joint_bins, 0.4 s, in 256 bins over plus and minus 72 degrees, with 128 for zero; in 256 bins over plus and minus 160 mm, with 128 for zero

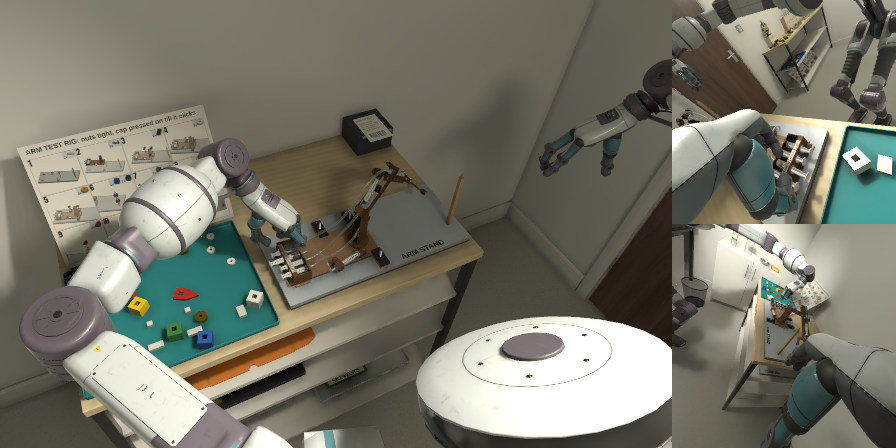R joints -22 127 52 65 149 -82 -83, 805 -449 222, 0 1 -100, 9 100 1, 119, tips 21 -14 152, 30 130 154, 6 130 155. L joints 125 55 -89 89 126 -83 -78, 726 269 86, 0 0 -100, 33 94 0, 18, tips 24 -31 134, 25 -84 135, 8 -55 93. Torso joints 292. Base. Camera -36 240 1015, 66 -9 -75, -10 -99 4

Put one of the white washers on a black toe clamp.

128 128 128 128 128 128 128 255 128 128 128 128 128 128 128 128 128 125 126 127 110 128 109 95 38 128 128 128 128 128 128 128 128 128 128 128 128 128
